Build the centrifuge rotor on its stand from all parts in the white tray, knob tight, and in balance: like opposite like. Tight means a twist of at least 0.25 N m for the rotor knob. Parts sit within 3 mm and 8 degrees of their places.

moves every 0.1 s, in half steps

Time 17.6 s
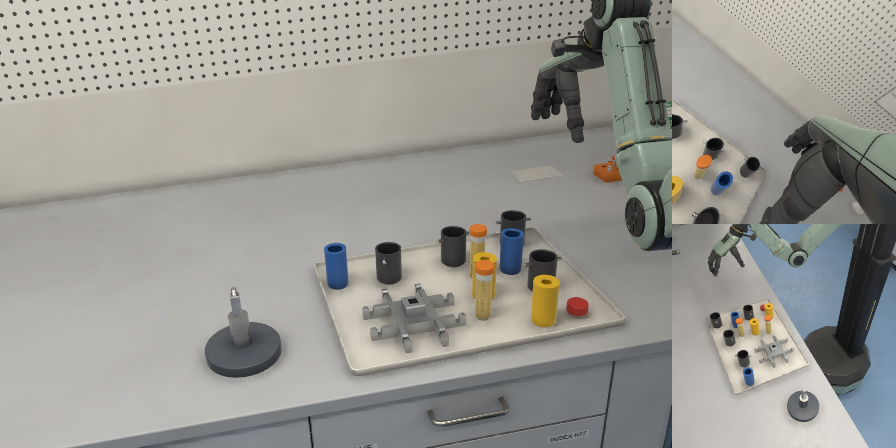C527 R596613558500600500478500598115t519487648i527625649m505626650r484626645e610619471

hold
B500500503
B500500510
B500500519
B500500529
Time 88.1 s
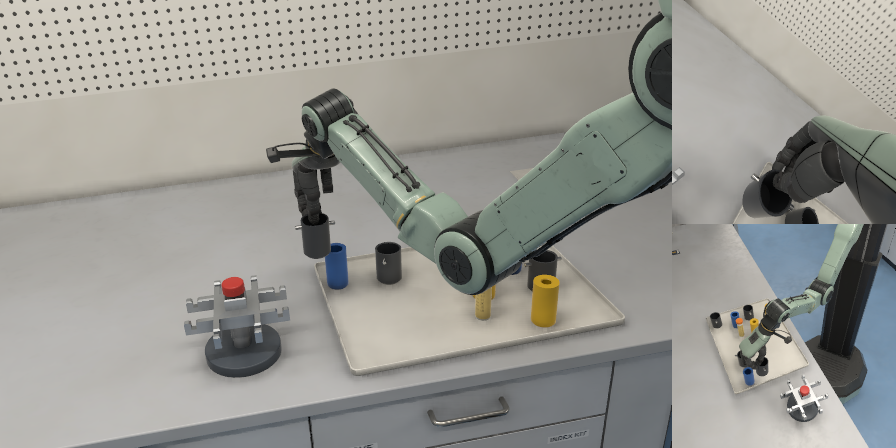C527 R475647548501600497477503597000t520549648i530564649m508563649r486551567e540623462

R401494457498506500500
R401494457498504500500
R401494457500504500500
R403498458500506500500
R407502459498506500500
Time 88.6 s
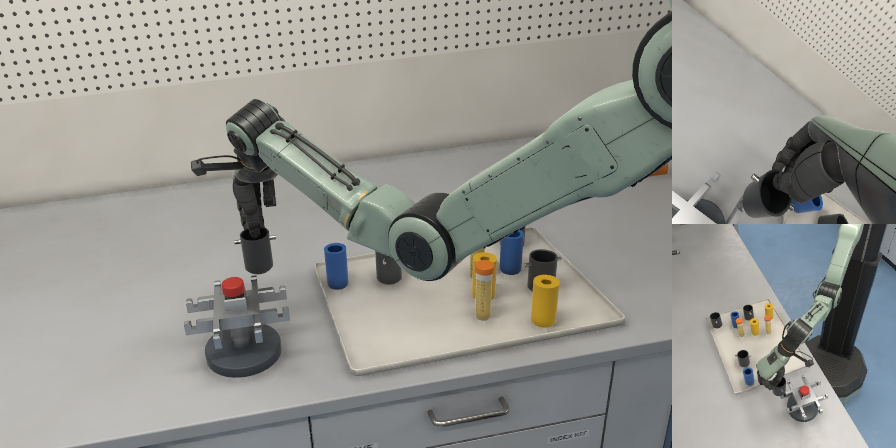C527 R448647536501600496483504598000t520549648i530564649m508563649r486551567e524614458

R426508467
R449510478500502502500
R477506489500502502500
hold
hold
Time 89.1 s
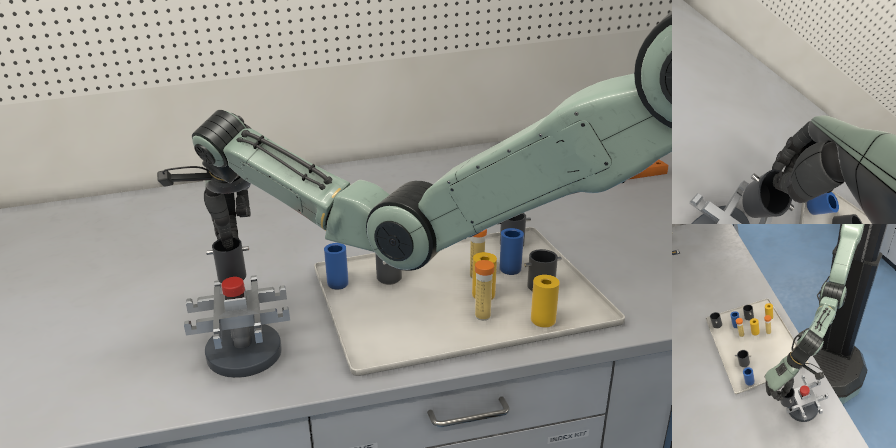C527 R439648532501600496484504599000t520549648i530564649m508563649r486551567e516608457

hold
R504510501496494501500
R507524502494490499500
R506538501
R502548501498498500500
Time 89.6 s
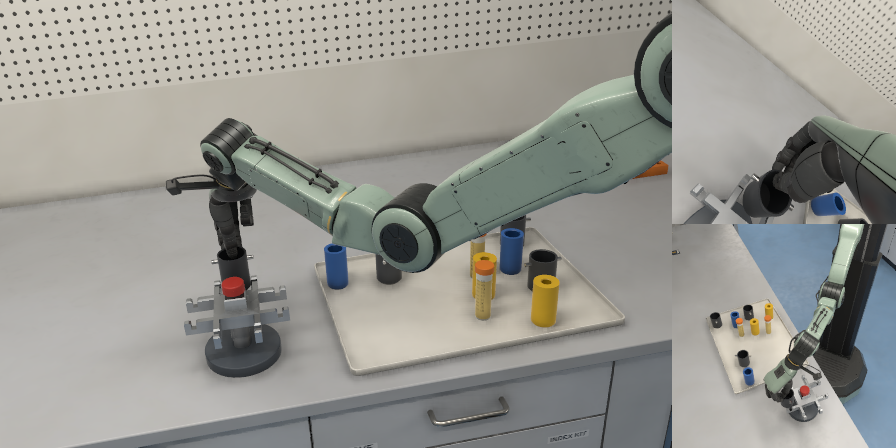C527 R440655532501600493480507598000t520549648i530564649m508563649r486551567e518609457

R500552500
R500550500
R500540498
R500528500
R500520500
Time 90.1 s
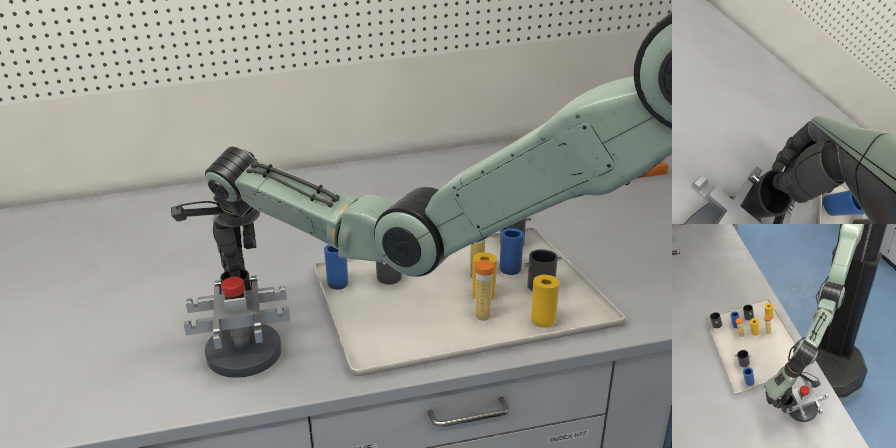C527 R439666532501600493480507598000t520549648i530564649m508563649r486551567e519611457

R502518500
R502510500
R500502500
hold
hold
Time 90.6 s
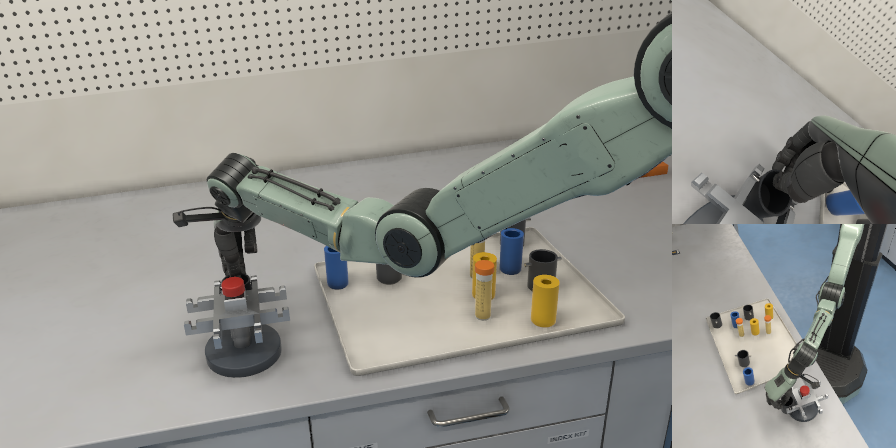C527 R440668532501600493480507598000t520549648i530564649m508563649r486551567e519611457

Rt501516494i499493497m499492496
Rt500505498i500498499m500497499
R500496500t500499500i500501500m500501500
hold
R500494500i499501500m500501500
R502490500t500500499i500501500m500501500
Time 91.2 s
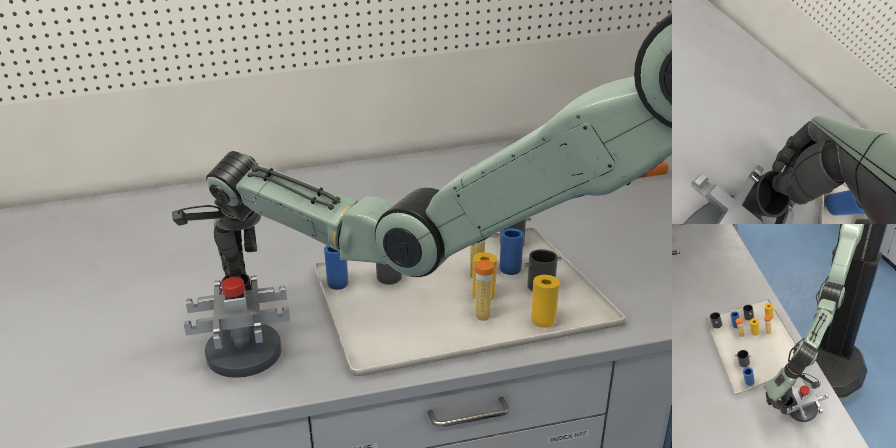C527 R440667532501600493480507598000t520546648i530566650m509564650r486551567e519611457

R511472503t500498500i500503500m500503500
R525458508t500494500i500506500m500509500r500499503
R558466519t499493500m500508500r500499506
R590484529502502500500t499496500r500499506
R606498536r500499507
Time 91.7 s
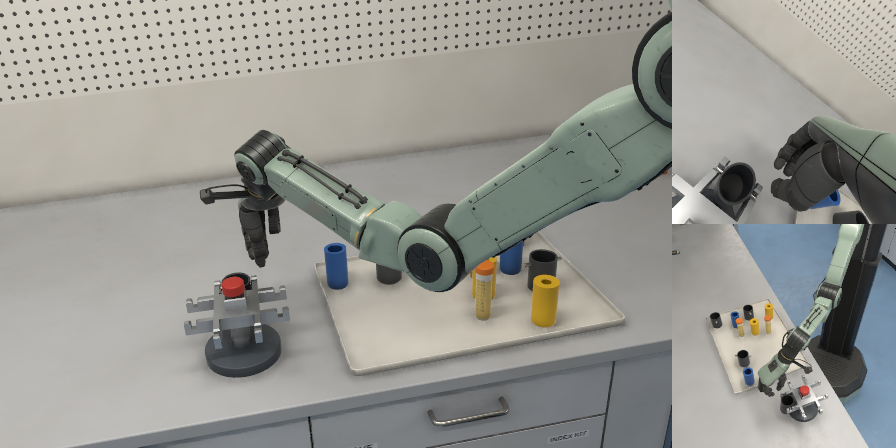C527 R454660537500600494481506598014t520539648i530572650m509573650r486550573e527617457

R606502536500502500500r500499506
R605504534500504500500r500498505
R605506534r500499503
R603506534501502498500
R604506536501502498500
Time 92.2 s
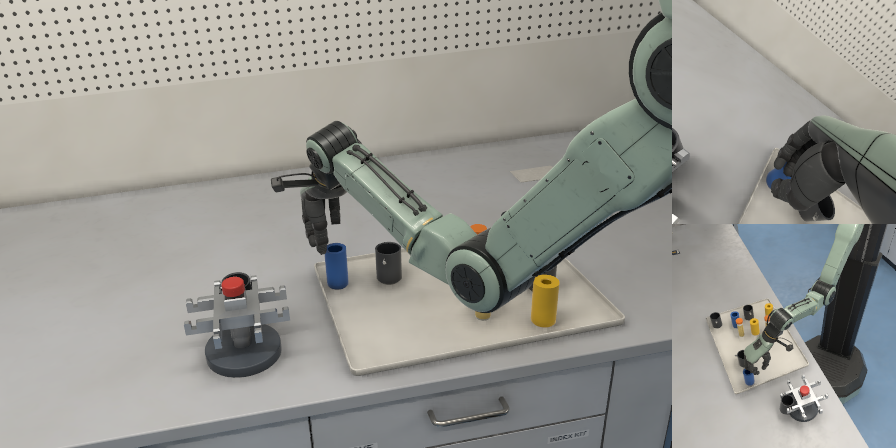C527 R483661547500600495483505598014t519540648i530572650m509573650r487548579e543628457

R604506536
R603506534502504500500
R603506534
R605506534
R603506534502504500500
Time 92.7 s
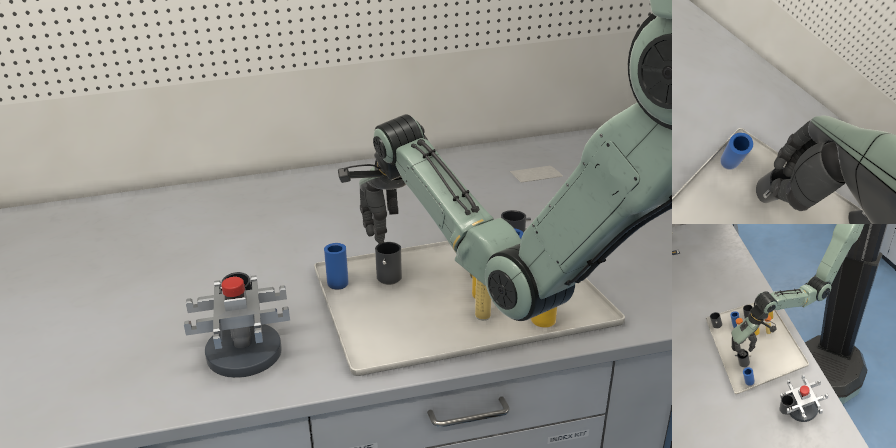C527 R512663556500600496485503599014t519540648i530572650m509573650r487548579e557633457

R603504534
R603506534
R603506534501502498500
R603504534502504500500
R603504534502504500500
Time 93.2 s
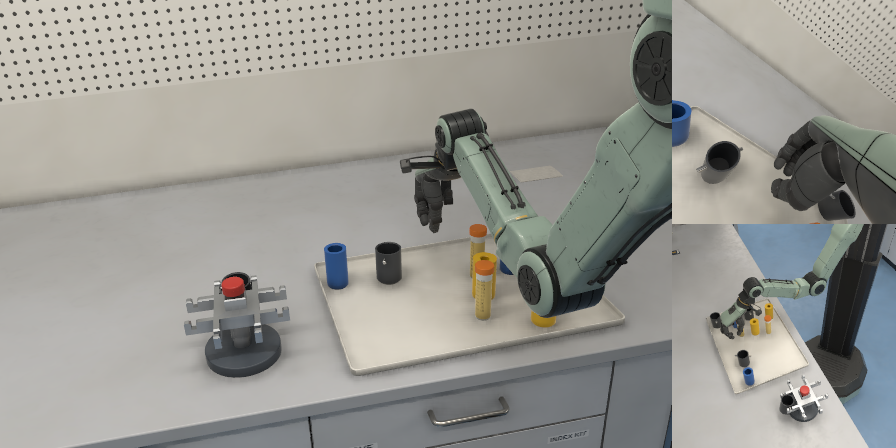C527 R541664566499600498488502599014t519540648i530572650m509573650r487548579e569634459

R603506534
R603506534502502500500
R603504534502504500500
R603504534502504500500
R603506534
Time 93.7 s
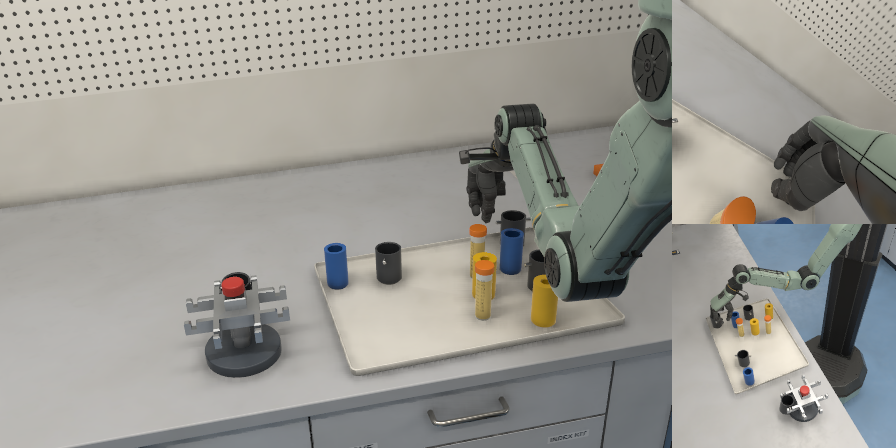C527 R566666575499600499490501599014t519540648i530572650m509573650r487548579e579633464

R601506533502502500500
R585504528502504500500
R563502520
R531500511
R509500502501500498500
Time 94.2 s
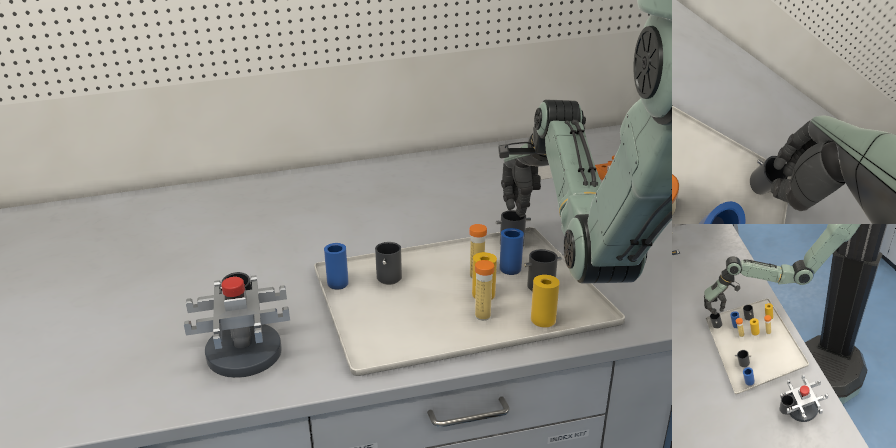C527 R586667581499600499492501600014t519540648i530572650m509573650r487548579e587629469

hold
hold
hold
hold
hold
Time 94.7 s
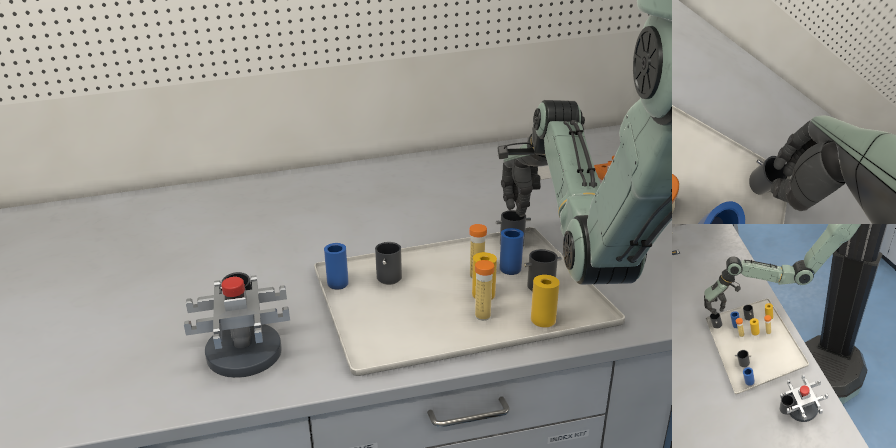C527 R586667581500600500492500600014t519540648i530572650m509573650r487548579e587630468

hold
R498520500500502500500
R498538500m500498500
R500546498500502500500t500504500i500496500m500495500
R500540498
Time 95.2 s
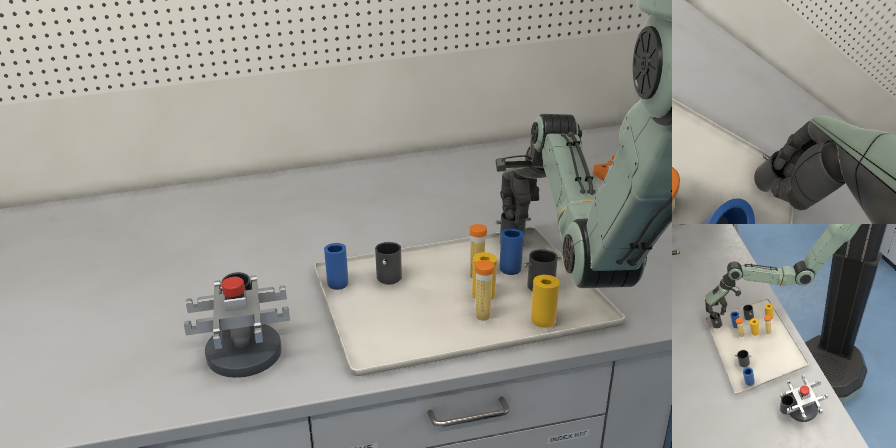C527 R586674581500600499493501600010t519541648i530570650m509570650r487548579e587630467

R500524498m500495500
Rt500503500i500496500m500495500
Rt500501500i500501500m499500500
Rt501507498i500497499m499497498r500500499
Rt502516494i499494497m499493496r500500496
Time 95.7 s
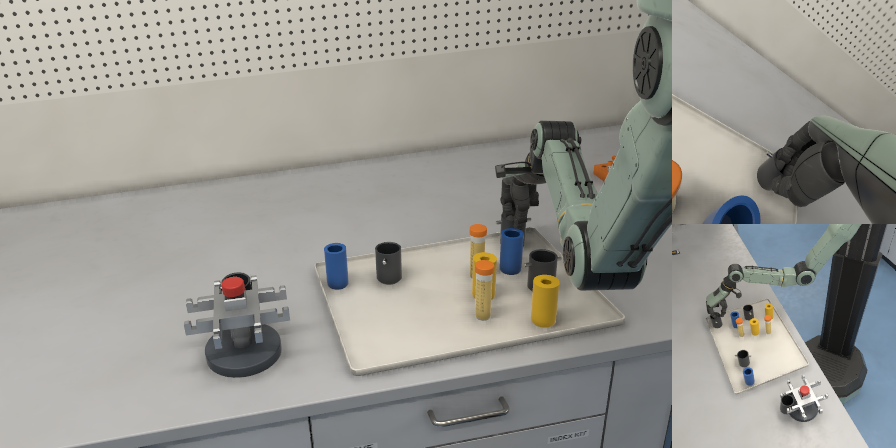C527 R586676581500600500493500600004t520544648i531568650m508567650r487548579e587631466

Rt503522491i498489496m499489494
Rr500500496
Rm499489495r500500497
Rr500500497
Rr500501497
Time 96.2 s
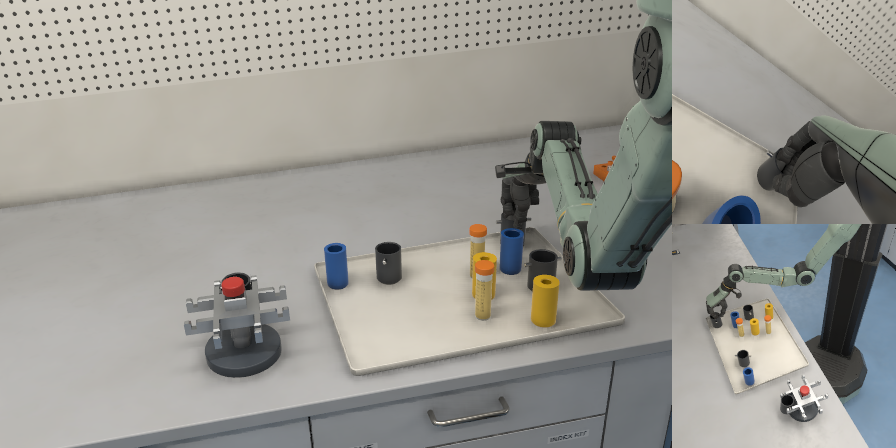C527 R586676581500600500493500600002t520546647i530567649m508567649r487549573e587631466

Rt502520493r500501497
hold
R498482499r500501497
R491456496
R469438489
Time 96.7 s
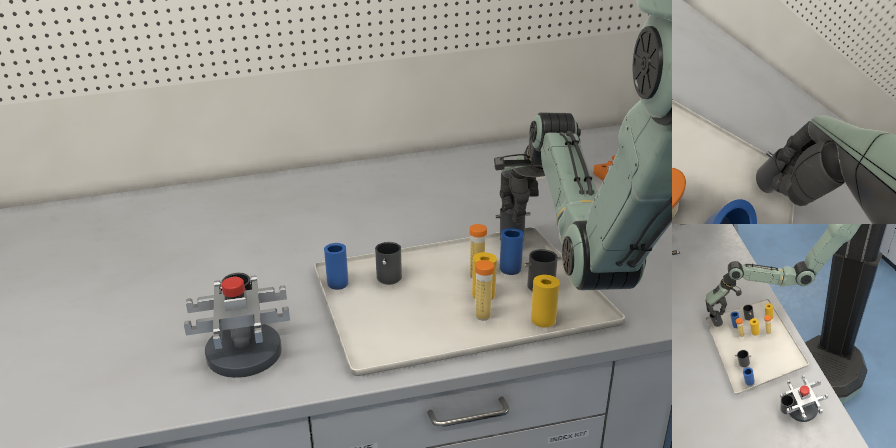C527 R584670581500600500493500600002t520546648i530567649m508567650r486550569e586631467

R442436475r500502498
R421446464500498500500
R410460460
R406474459
R404480460
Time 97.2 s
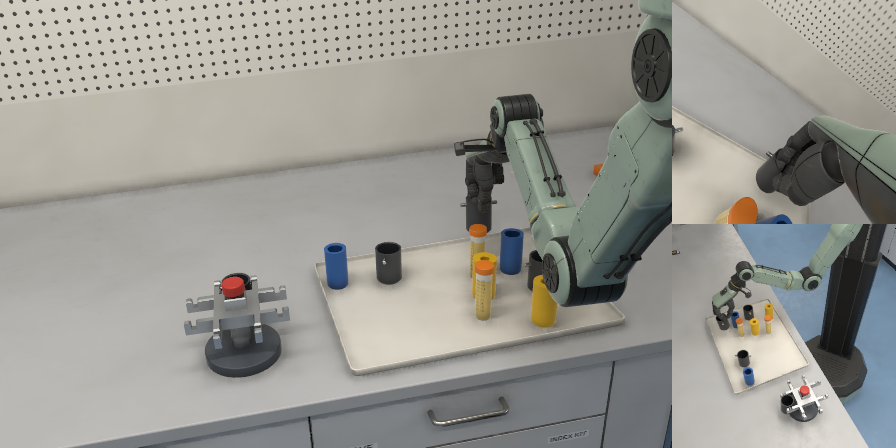C527 R565659572500600501492499600002t520546648i530567649m508567650r486552567e578634462

R405484456498498500500
R404482454
R406484453500498500500
R408484453t501519492
R409484450
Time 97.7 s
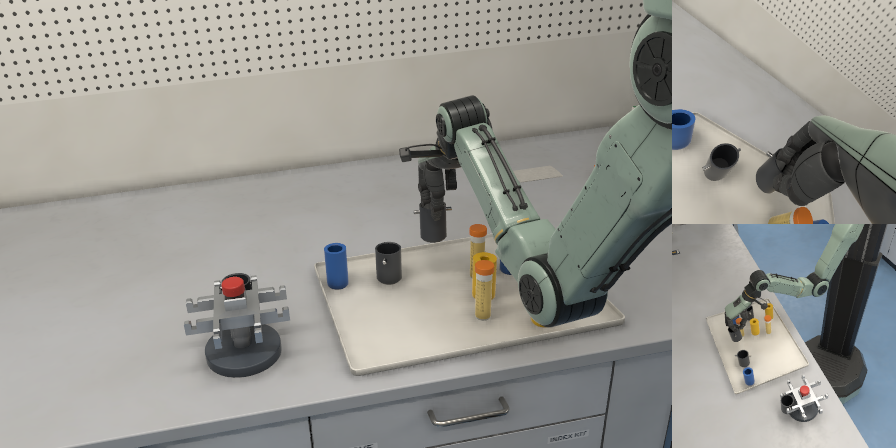C527 R536654558500600501491499600002t519546648i530567649m508567650r486552567e569636456

R411484448500498502500
R410484446
R412482445
R412482443500498500500
R413482441502498500500
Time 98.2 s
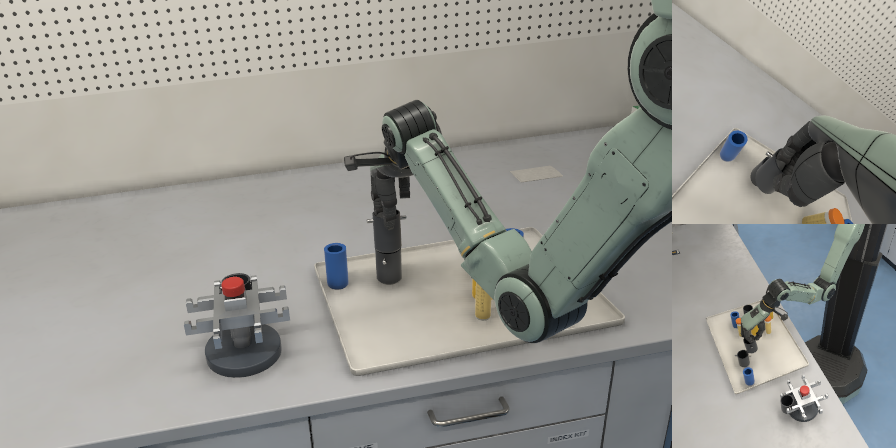C527 R511650543500600502490498599002t519546647i530567649m508567650r486552567e559637450

R415484441
R417484438500498502500
R419484438502498501500
R420484435
R420482433
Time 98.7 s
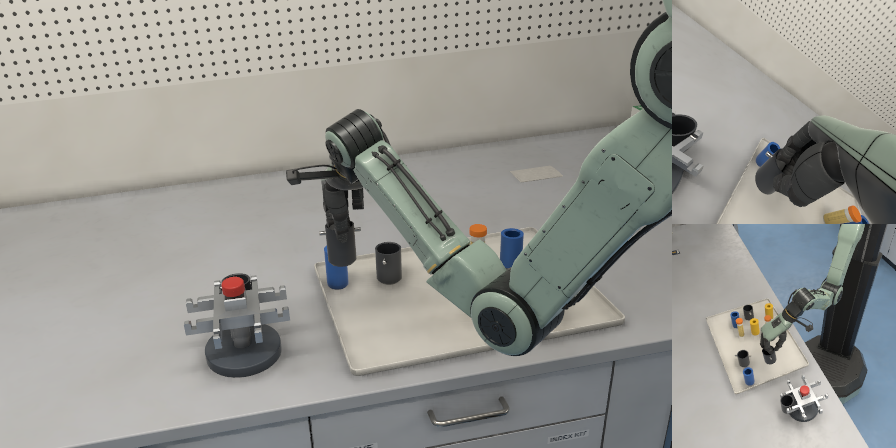C527 R489646525500600504489496599002t519546647i530567649m508567650r486552567e550636444

R421482431502498501500
R423484430
R425484428502498500500
R426484427502498500500
R428484425504498501500
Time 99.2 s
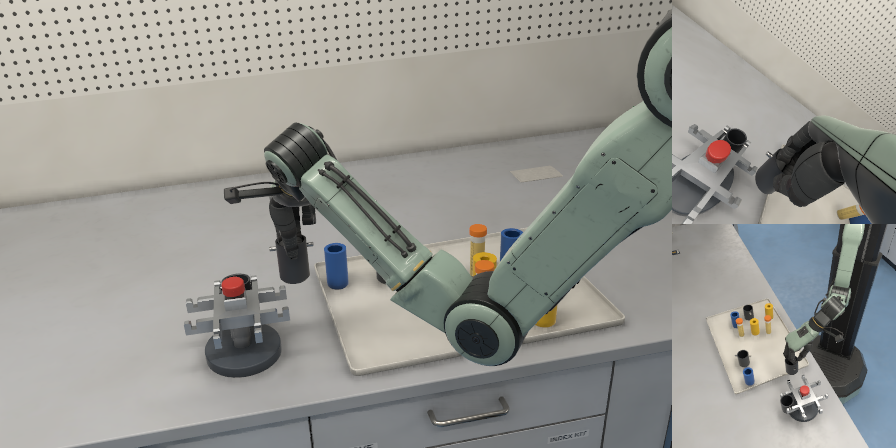C527 R468641506500600507488493599002t519546647i530567649m508567650r486552567e539634437

R428486425
R427490423502498501500t500518493i499489496m499488494
R430500425502498501500
R432516426502498501500
R447534443502500501500
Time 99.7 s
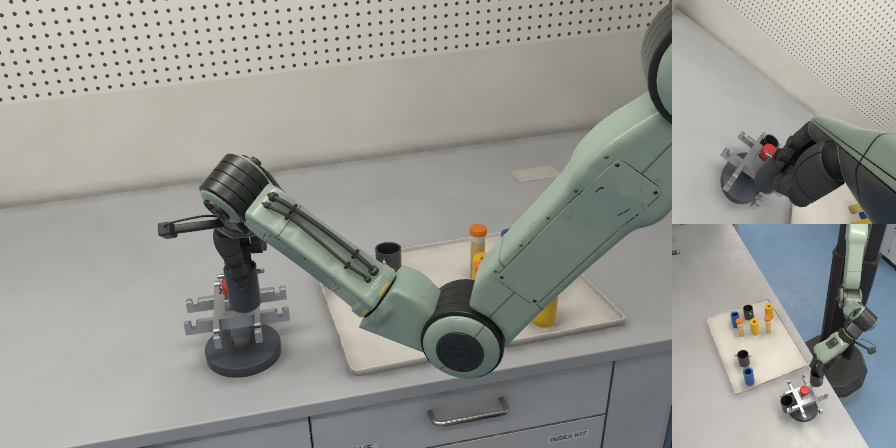C527 R449643485499599510487490599002t519546647i531566649m508567650r486552567e530631428

R469544466
R488534486
R500514498
hold
hold
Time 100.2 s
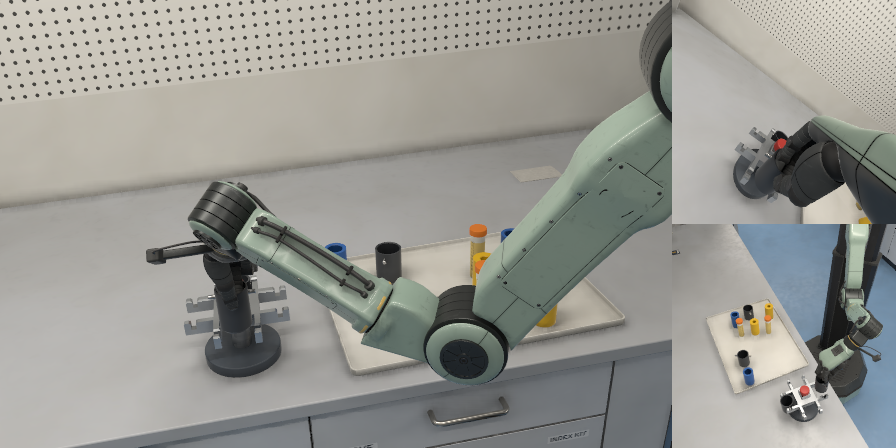C527 R446648483498599511487489599002t519546647i531566649m508567650r486552567e530632426

R500500500
hold
hold
R500520500500502500500
R500542500500506500500
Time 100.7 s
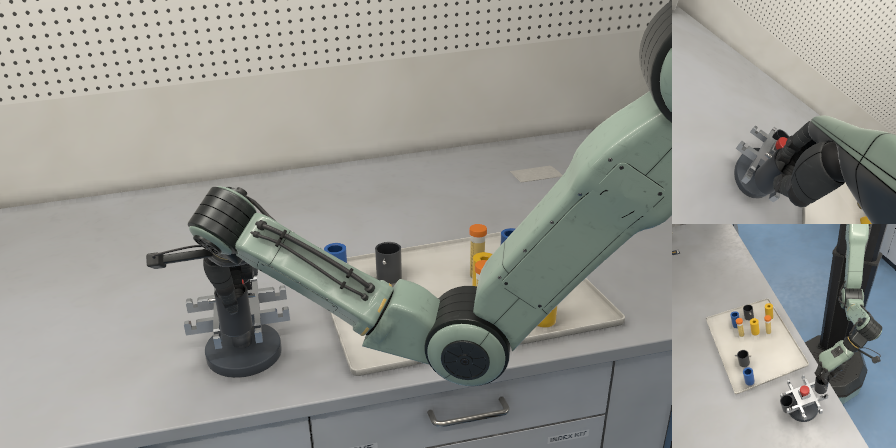C527 R446650483498599511488489599002t519546647i531566649m508567650r486552567e530632426

R500556500
R500558500
R502552500
R502540500
R500530500t502519493
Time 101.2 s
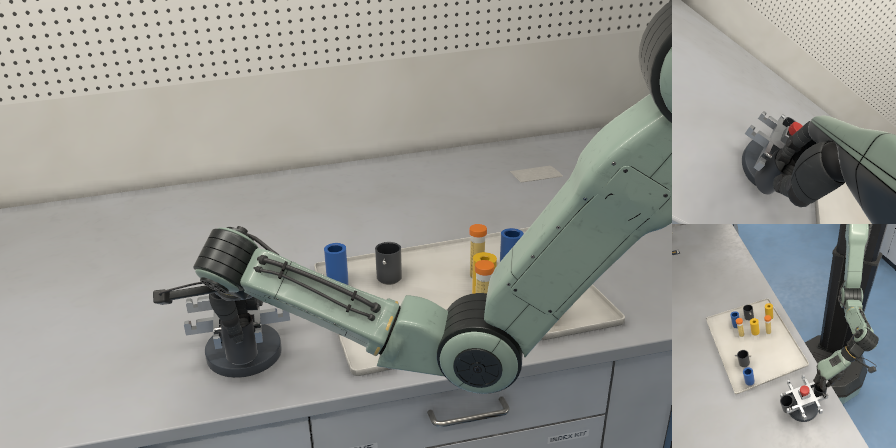C527 R446666483499599510490489599002t519546647i531566649m508567650r486552567e534634424

R500524498
R500514500
hold
hold
hold
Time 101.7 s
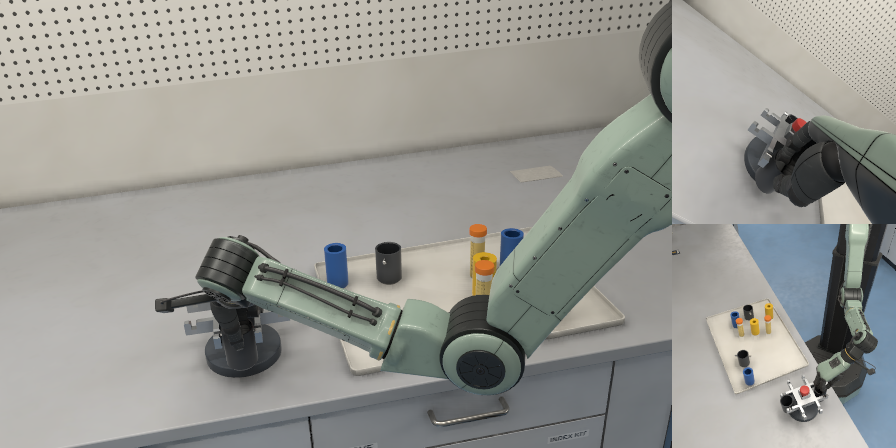C527 R446668483499599511490489599002t519546648i531566649m508567650r486552567e535635424

hold
hold
R500498500t502517494i498491497m499489495
Rt501508498i499496499m500495498
R500496500t500499500i500501500m500500499
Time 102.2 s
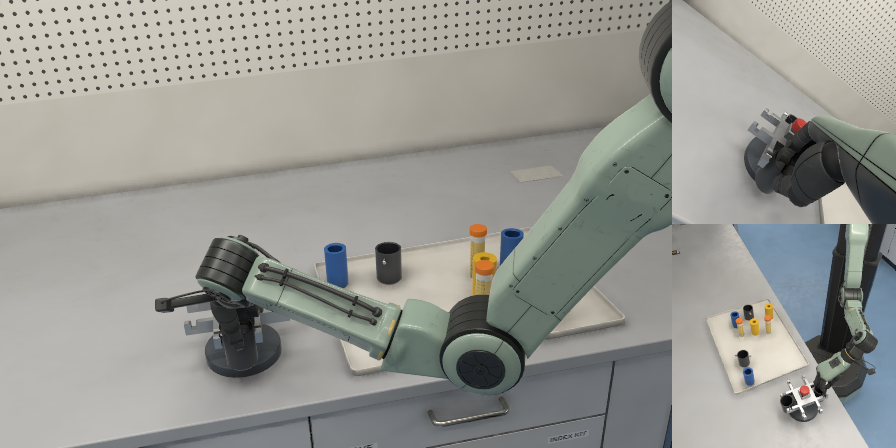C527 R446668483499599511490489599003t519545648i530566650m508567650r486552567e535635424

Rm500501500
R500494500
R502490500t500500499i500501500m500501500
R504468501t500499500i500502500m500502500
R514450505t500498499i500503499m500503499
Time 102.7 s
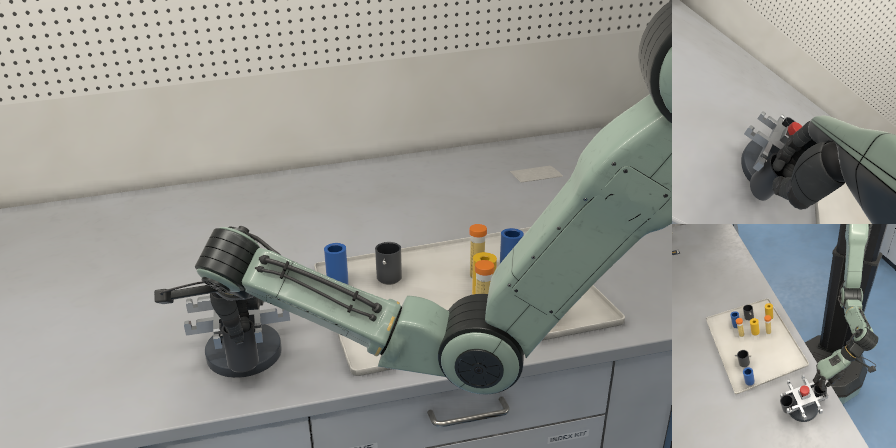C527 R446663483498599511490489599007t519543648i531569650m508570650r486552567e534634424

R545450516t500498500
R579464528498498499500t500498501i500502501m500502500r500498505
R595480536r500496508
R600490539498498499500t501499501i500501501r500497509
R600498537498498499500t501499500r500499507
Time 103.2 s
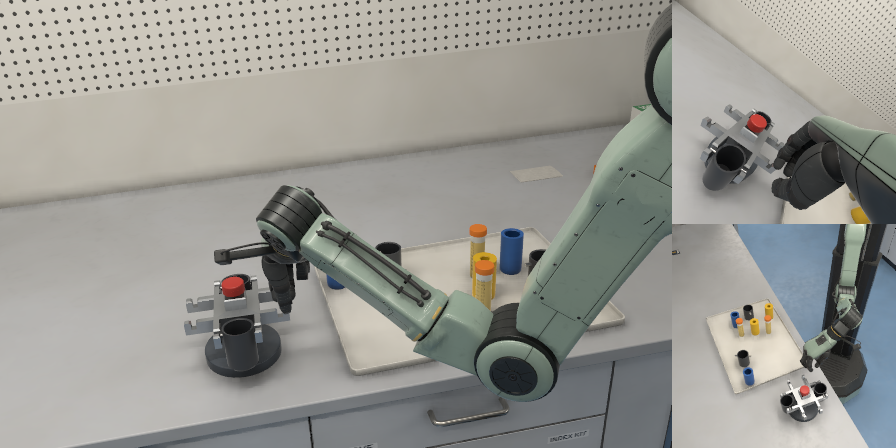C527 R469656491498600509488491599012t519540649i531572650m508572650r487548576e546640426

R598500538498498499500r500500505
R598502538
R598504538500498498500
R600504537498498499500
R597502536498498499500
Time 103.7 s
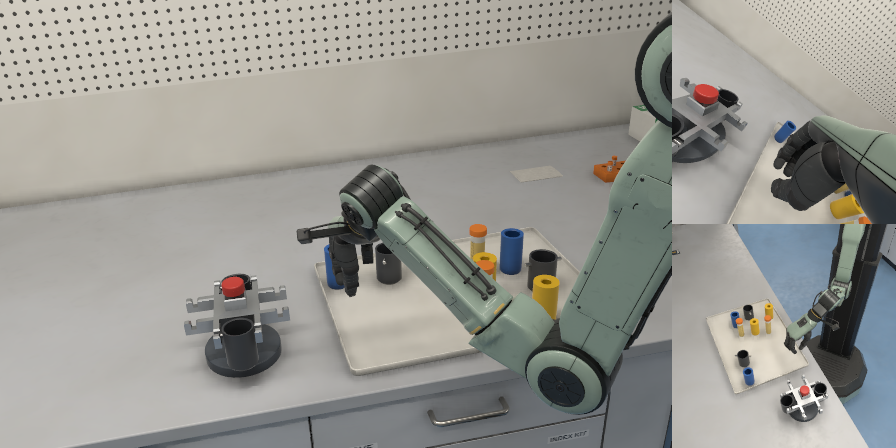C527 R496656501498600507485493599013t519540648i531572650m508572650r487548579e563645424

R597502536
R597504536500498498500
R598504538498498499500
R598502538
R598502538500498498500
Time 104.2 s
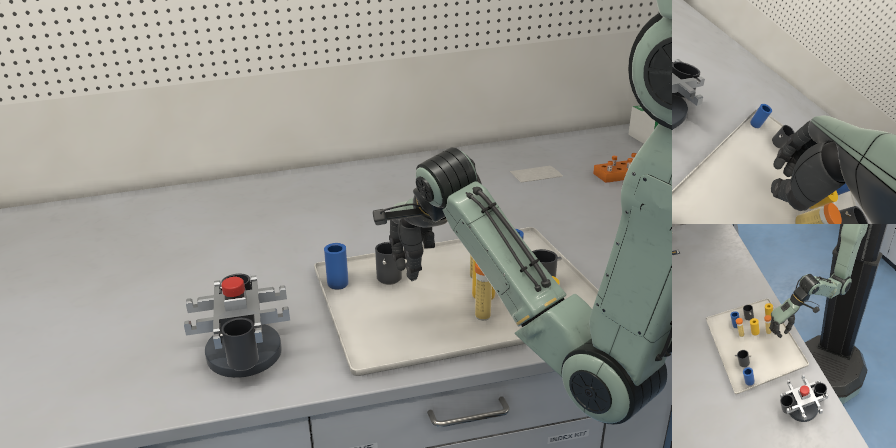C527 R523657512498600505483495599013t519540648i531572650m508572650r487548579e575647421

R597504536500498498500
R597504536498498499500
R597502536
R598502538500498498500
R598504538500498498500
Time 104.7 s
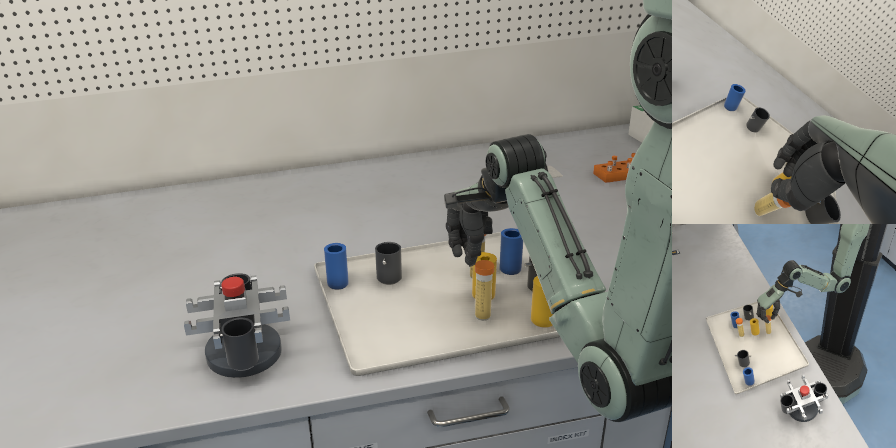C527 R547658521499600503481497598013t519540648i531572650m508572650r487548579e580647420

R598504538500498498500
R595504536
R595506536498498499500
R597510536
R598516538497500497500
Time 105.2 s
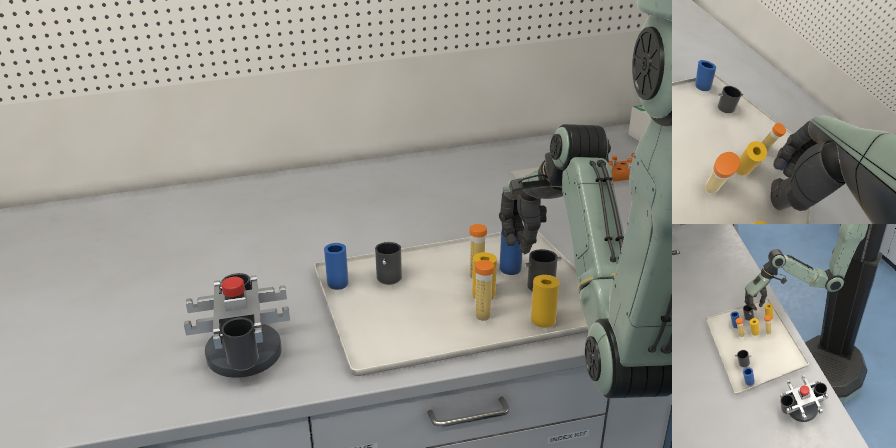C527 R574659531499600501479499598013t519540648i531572650m508572650r487548579e583646427

R591522535499498496500
R568528526500498498500
R543532514
R520522505
hold
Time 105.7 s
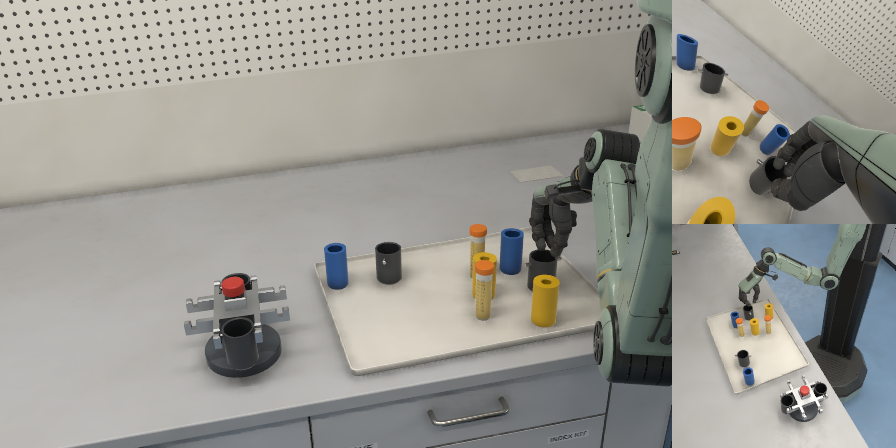C527 R591667537500600500478500597013t519540648i531572650m508572650r487548579e587645432

hold
hold
hold
hold
hold
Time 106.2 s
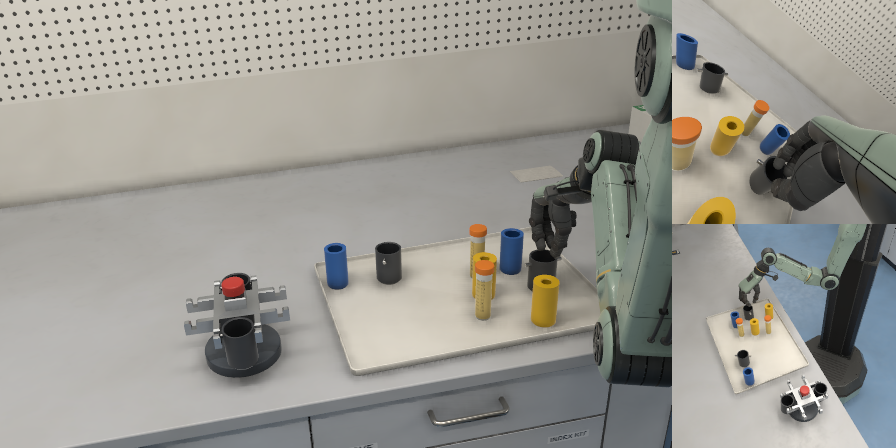C527 R591667537500600500478500597013t519540648i531572650m508572650r487548579e587645432

R498520500
R498538500t500501500i500498500m500498500
R500544500t500504500i500494500m500495500
R500538500m500495500
R500524500t500504501i500494500m500495500
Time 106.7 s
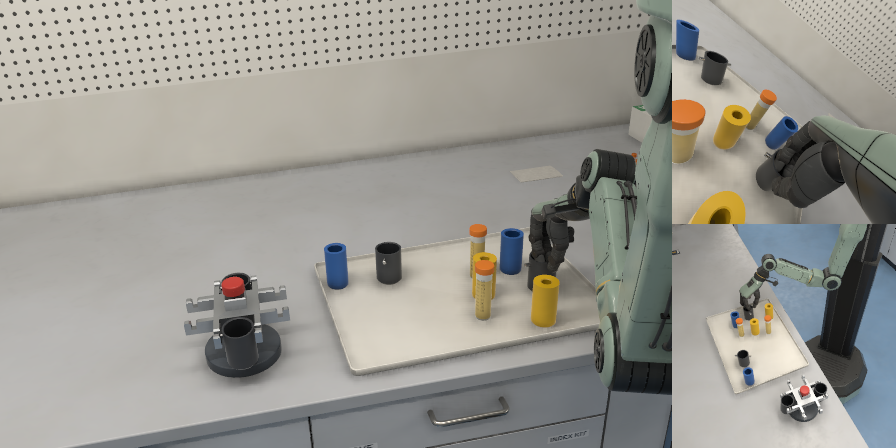C527 R591676537500600500478500597006t519542648i531568650m508568650r487548579e586646429

Rt500499501i500500499m500498500
Rt501508497i499496498m500497498r500500499
Rt502517493i498492497m499493496r500500496
Rt502520492i498490497m499492496
Rt501515495i499492498m499494497r500500496
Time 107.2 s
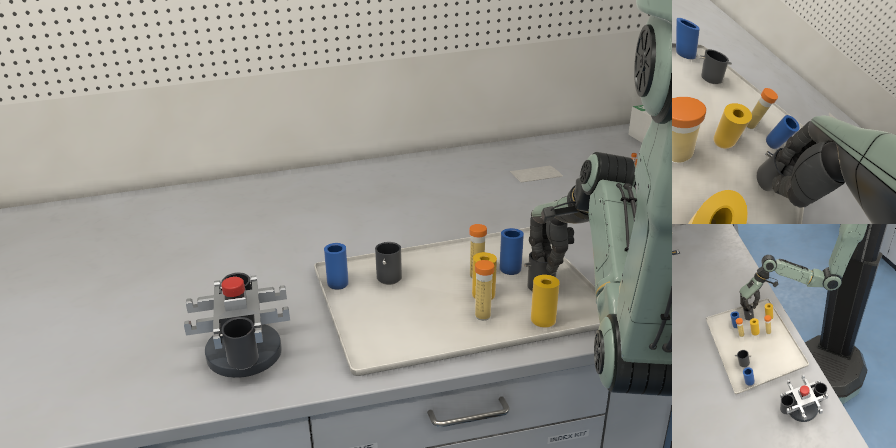C527 R591676537500600500478500597002t520545648i530566650m508566649r487549576e586646428

Ri499492497m499493497r500500497
Rr500500497
Rr500501497
hold
R500486498i498493498r500501497
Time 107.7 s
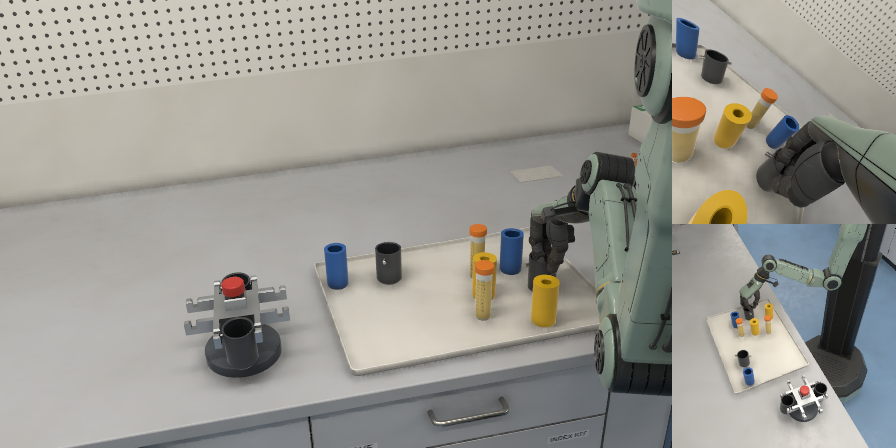C527 R591676537500600500478500598002t519544648i531565650m508566649r487549571e586646428

R498458499
R489428499500498500500r500501497
R476408496500492500500t502517494i499491496m500492496
R459404492500484500500t502520493i499490496m500491496r500501498
R437412487500478502500t503522492i498489496m499490495r500501499
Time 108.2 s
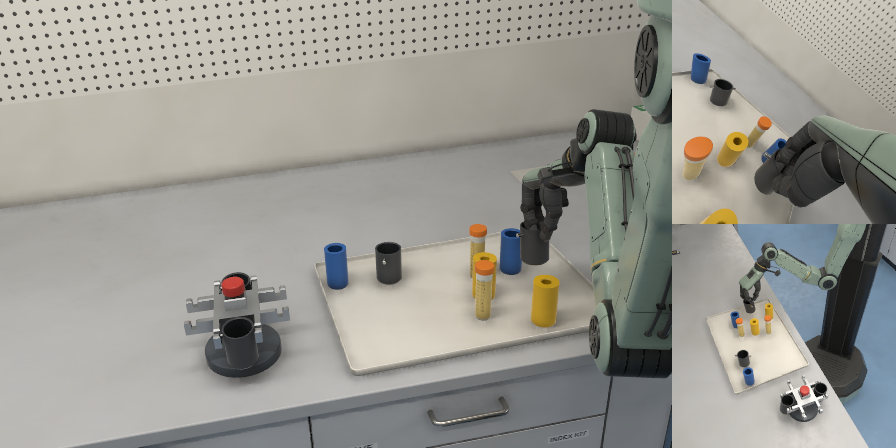C527 R584655535500600501470499595002t519545648i531565650m509567650r486551568e587645435

R420430483500472502500i498490496
R406448480502468501500
R398462480502464501500m500489494
R393476477500462502500
R393486477501462504500
